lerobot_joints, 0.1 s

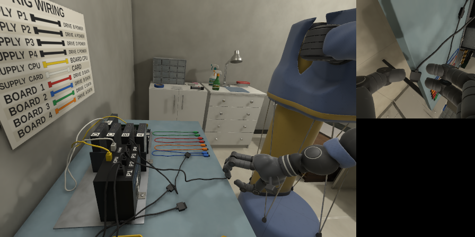R joints 95 -15 132 125 11 6 -71, 359 -647 811, -45 -58 -68, -26 -65 72, 36, tips 0 -30 159, 15 28 160, -15 29 160. Torso joints 685. Base. Camera 787 -902 1231, -91 9 -41, 7 100 7
{"j1.pos": 95.4, "j2.pos": -15.0, "j3.pos": 131.7, "j4.pos": 125.3, "j5.pos": 11.0, "j6.pos": 5.5, "j7.pos": -71.1, "grip.pos": 24, "thumb_x.pos": 0.0, "thumb_y.pos": -30.0, "thumb_z.pos": 158.9, "index_x.pos": 15.2, "index_y.pos": 28.2, "index_z.pos": 160.2, "middle_x.pos": -15.2, "middle_y.pos": 28.9, "middle_z.pos": 160.4, "t1.pos": 684.7, "forward.pos": 0.0, "left.pos": 0.0, "turn_left.pos": 0.0}

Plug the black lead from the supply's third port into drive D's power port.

{"j1.pos": 94.4, "j2.pos": -14.0, "j3.pos": 132.0, "j4.pos": 125.2, "j5.pos": 10.3, "j6.pos": 4.1, "j7.pos": -70.6, "grip.pos": 24, "thumb_x.pos": 0.0, "thumb_y.pos": -30.0, "thumb_z.pos": 158.9, "index_x.pos": 15.2, "index_y.pos": 28.1, "index_z.pos": 160.3, "middle_x.pos": -15.2, "middle_y.pos": 29.1, "middle_z.pos": 160.5, "t1.pos": 684.4, "forward.pos": 0.0, "left.pos": 0.0, "turn_left.pos": 0.0}
